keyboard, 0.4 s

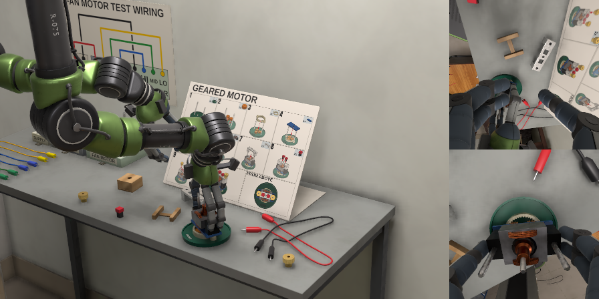R -72 796 1487, 0 100 0, 42 0 -91, 89, tips 0 -53 145, 12 52 146, -12 53 146. L -158 681 1597, 29 96 -4, 63 -16 76, 37, tips 0 28 146, 12 -27 147, -12 -26 146. Base. Camera 855, -1 39 92, 100 4 0

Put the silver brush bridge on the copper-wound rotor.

R> r11 z6 thumb 0 -2 0 index 0 2 0 middle 0 2 0 L> d30 f63 w31 i3 e9 j6
